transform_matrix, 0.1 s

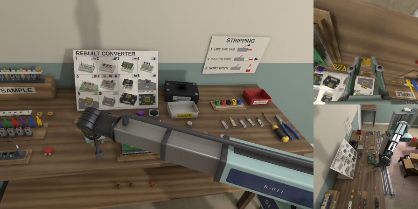R 693 -444 44, 2 -39 -92, 97 25 -8, 28. Base. Camera 595 152 753, -18 -74 -64, -98 16 9
matrix: -0.260 0.965 0.024 0.693 0.887 0.248 -0.389 -0.444 -0.382 -0.079 -0.921 0.044; gripper: 0.028
base: 0.000 0.000 0.000

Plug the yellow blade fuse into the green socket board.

matrix: -0.589 0.808 0.009 0.671 0.702 0.517 -0.489 -0.437 -0.400 -0.282 -0.872 0.066; gripper: 0.000
